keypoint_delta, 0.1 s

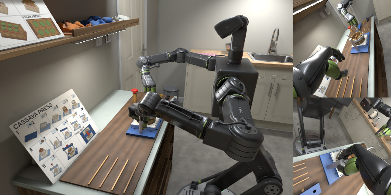R 31 529 1222, 1 100 1, 41 0 -91, 17, tips 15 28 124, 25 59 126, 6 61 126, -9 40 60, -21 39 55. L -19 463 779, -8 97 25, 32 26 -91, 35, tips 15 -22 124, 24 -72 125, 6 -72 125, -10 -40 66, -21 -39 60. Base. Camera 699, 0 40 91, 100 0 0

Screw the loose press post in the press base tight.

R499500503517500487485500511t503513497i497490497m500490496r500500499l500500499 L500498500500502496497499504t500500500i500499500r500500500l501500499 B500500500
